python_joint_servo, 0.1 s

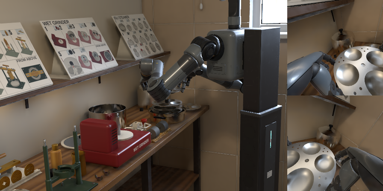R joints 14 18 -56 126 -17 -109 102, 441 -23 986, 18 27 -94, 76 -65 -4, 43, tips 14 3 124, 27 90 125, 6 35 76, -13 40 67. L joints 16 49 -27 122 50 -66 37, 529 134 984, -13 -31 -94, -95 30 3, 43, tips 14 -3 123, 27 -90 125, 6 -35 76, -13 -40 66. Torso joints 730. Base. Camera -1094 1673 1473, 72 -65 -22, -68 -74 -4
right.servo_j([0.251, 0.311, -0.977, 2.202, -0.298, -1.896, 1.777])
right.gripper.move(0.043)
right.move_thumb(0.014, 0.003, 0.124)
right.move_index(0.027, 0.090, 0.125)
right.move_middle(0.006, 0.035, 0.076)
right.move_ring(-0.013, 0.040, 0.067)
left.servo_j([0.287, 0.859, -0.470, 2.135, 0.874, -1.143, 0.648])
left.gripper.move(0.043)
left.move_thumb(0.014, -0.003, 0.123)
left.move_index(0.027, -0.090, 0.125)
left.move_middle(0.006, -0.035, 0.076)
left.move_ring(-0.013, -0.040, 0.066)
torso.move(0.730)
base.move(0.000, 0.000, 0.000)

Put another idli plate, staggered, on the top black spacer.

right.servo_j([0.243, 0.314, -0.990, 2.192, -0.306, -1.870, 1.787])
right.gripper.move(0.042)
right.move_thumb(0.017, 0.003, 0.124)
right.move_index(0.027, 0.088, 0.125)
left.servo_j([0.275, 0.858, -0.477, 2.132, 0.867, -1.132, 0.643])
left.gripper.move(0.042)
left.move_thumb(0.017, -0.003, 0.124)
left.move_index(0.028, -0.088, 0.125)
left.move_ring(-0.013, -0.040, 0.067)
base.move(0.000, 0.000, -0.001)
